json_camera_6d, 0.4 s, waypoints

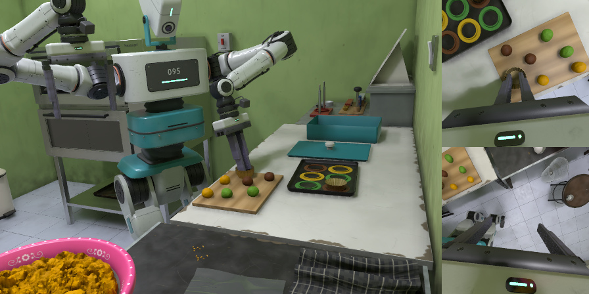R -342 -95 941, 7 96 28, -83 21 -52, 128. L 76 64 1185, 28 96 7, -65 25 -72, 20. Base. Camera 438, -7 -96 -28
{"right": {"position": [-0.342, -0.095, 0.941], "rotation": [0.558, 0.194, -0.807, -0.827, 0.208, -0.522], "gripper": 0.128}, "left": {"position": [0.076, 0.064, 1.185], "rotation": [0.706, -0.153, -0.692, -0.651, 0.246, -0.718], "gripper": 0.020}, "base": [0.000, 0.000, 0.000]}

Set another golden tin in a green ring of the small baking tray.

{"right": {"position": [-0.342, -0.095, 0.941], "rotation": [0.558, 0.194, -0.807, -0.827, 0.208, -0.522], "gripper": 0.128}, "left": {"position": [0.074, 0.042, 1.179], "rotation": [0.706, -0.153, -0.692, -0.651, 0.246, -0.718], "gripper": 0.020}, "base": [0.000, 0.000, 0.000]}
